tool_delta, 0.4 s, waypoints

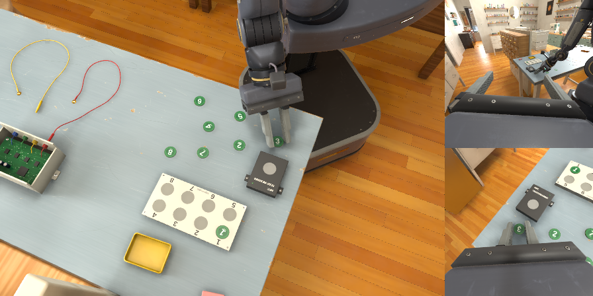R 95 695 332, 19 75 -64, -96 0 -28, 24. L 473 450 513, -71 16 -69, -68 13 72, 110. Camera 715, -2 91 41, 100 3 0

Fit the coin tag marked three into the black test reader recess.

R548517489495500505498 L500500499500500500500
